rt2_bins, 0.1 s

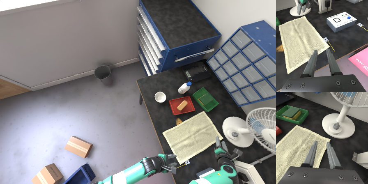R 199 -539 821, 54 -51 -67, -69 -72 0, 31. L 93 -225 821, -3 -74 -67, -100 5 0, 31. Base. Head 0 69. Camera 256 0 1556, 36 0 -93, 0 -100 0

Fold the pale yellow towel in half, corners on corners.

0 129 126 127 128 128 128 156 128 126 127 128 128 128 156 128 128 128 128 128
